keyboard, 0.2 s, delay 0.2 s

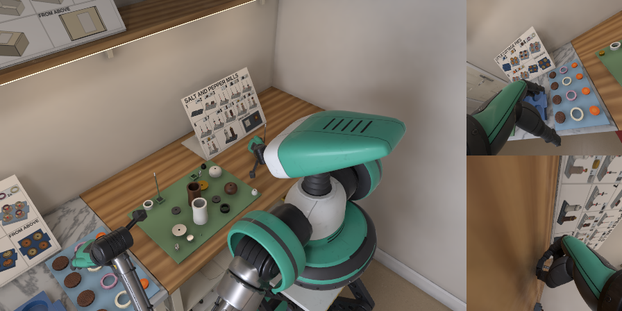R 140 1025 1234, 54 57 62, -75 0 66, 7, tips 16 30 124, 16 59 125, 6 45 62, -10 43 56, -22 42 51. L -334 798 480, 0 100 0, 88 0 -47, 96, tips 15 12 123, 21 -106 124, 4 -106 125, -13 -107 122, -28 -104 102. Base. Camera 1037, 0 65 76, 100 0 0

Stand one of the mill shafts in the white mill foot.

R> x7 thumb -3 -19 8 index -4 18 9
